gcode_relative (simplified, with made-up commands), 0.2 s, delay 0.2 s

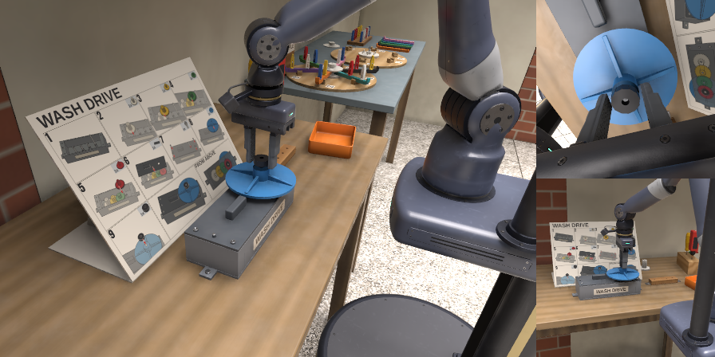R 431 225 128, 0 -1 -100, 100 -7 0, 39. Base. Camera 154 855 493, 33 -79 -51, -91 -41 4

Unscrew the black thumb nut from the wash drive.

G91 G1 X0.0 Y0.0 Z0.0 A0.2 B0.0 C-24.2 S38.6
